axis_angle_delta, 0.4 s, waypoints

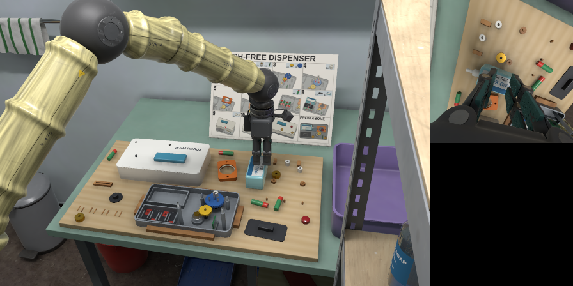R 702 -755 109, 0 1 -100, -100 9 0, 29. Base. Camera -253 -736 866, 80 10 -59, 6 -99 -8

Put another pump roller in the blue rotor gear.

position: 6.1 -7.6 -2.5; rotation: -0.10 -0.08 0.99 2.4; gripper: 3.1
base: 0.0 0.0 0.0
